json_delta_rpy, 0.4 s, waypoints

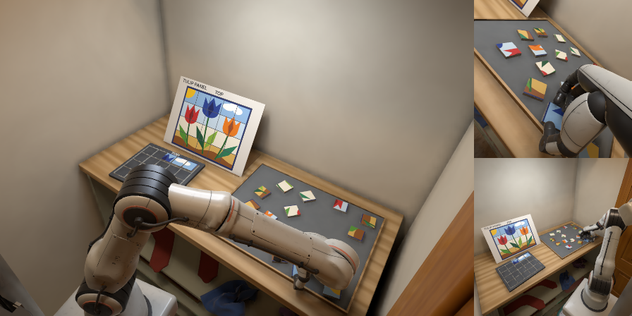R 358 -423 13, -2 11 -99, 99 17 0, 24, tips 23 33 156, 24 96 156, 9 62 104, -14 57 92, -30 56 83. Base. Camera -213 -435 858, 73 28 -62, 39 -92 4

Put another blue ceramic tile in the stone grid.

{"arm": {"position": {"x": 1.5, "y": 3.2, "z": 12.1}, "rotation": {"roll": 0.0, "pitch": 0.0, "yaw": -0.5}, "grip": 0.06, "thumb": {"thumb_x": 0.8, "thumb_y": 6.7, "thumb_z": -2.1}, "index": {"index_x": 1.1, "index_y": -6.5, "index_z": -1.2}, "middle": {"middle_x": 0.0, "middle_y": -0.5, "middle_z": -6.9}, "ring": {"ring_x": 0.1, "ring_y": -0.4, "ring_z": -6.9}, "little": {"little_x": 0.7, "little_y": 1.0, "little_z": -5.1}}}
